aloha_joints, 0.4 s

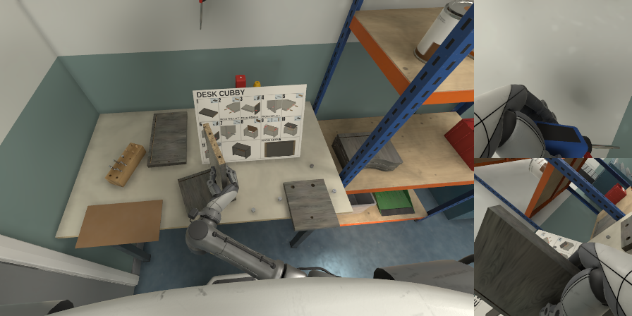R joints 4 -1 -57 93 93 84 -8, 513 20 953, 98 20 -3, 21 -98 3, 11, tips 16 33 134, 26 61 135, 7 61 135, -12 60 132. L joints 117 22 -96 52 -115 76 -145, 809 14 1397, 27 60 -75, -96 21 -18, 35, tips 14 -24 133, 24 -75 136, 6 -75 136, -12 -72 131. Torso joints 899. Base. Head -5 56. Camera 127 -6 1585, 56 -5 -83, -9 -100 0
[2.034, 0.387, -1.676, 0.902, -2.009, 1.322, -2.539, 0.34, 0.014, -0.024, 0.133, 0.024, -0.075, 0.136, 0.006, -0.075, 0.136, -0.012, -0.072, 0.131, 0.066, -0.019, -1.003, 1.615, 1.626, 1.466, -0.136, 0.11, 0.016, 0.033, 0.134, 0.026, 0.061, 0.135, 0.007, 0.061, 0.135, -0.012, 0.060, 0.132, 0.899, 0.000, 0.000, 0.000, -0.089, 0.976]

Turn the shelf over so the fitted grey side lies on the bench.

[2.037, 0.388, -1.675, 0.906, -2.008, 1.324, -2.538, 0.19, 0.025, -0.083, 0.100, 0.021, -0.038, 0.120, 0.005, -0.055, 0.129, -0.012, -0.063, 0.128, 0.063, -0.019, -1.002, 1.627, 1.628, 1.465, -0.143, 0.01, 0.028, 0.091, 0.094, 0.018, 0.028, 0.116, 0.005, 0.046, 0.128, -0.011, 0.049, 0.127, 0.899, 0.000, 0.000, 0.000, -0.088, 0.976]
